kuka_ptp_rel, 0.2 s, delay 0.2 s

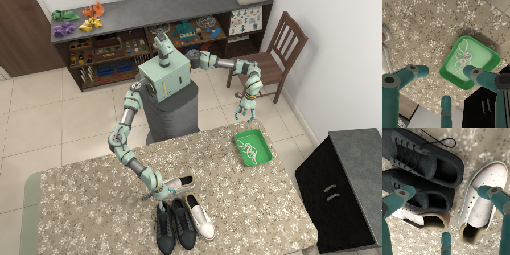R joints 99 54 -107 67 -108 88 28, 596 -462 184, 16 3 -99, -74 66 -10, 106, tips 0 -61 147, 53 31 147, -53 30 147. L joints 86 42 -60 96 135 -124 41, 542 197 311, 14 -27 -95, -54 79 -30, 61, tips 0 38 146, 33 -19 146, -33 -19 146. Torso joints 350. Base. Camera 994 -568 1564, -41 32 -85, 64 77 -1

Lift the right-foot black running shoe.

R: PTP_REL {A1 -0.36, A2 -0.63, A3 0.44, A4 -1.38, A5 -2.93, A6 1.15, A7 15.50}
R: GRIP(106.5)
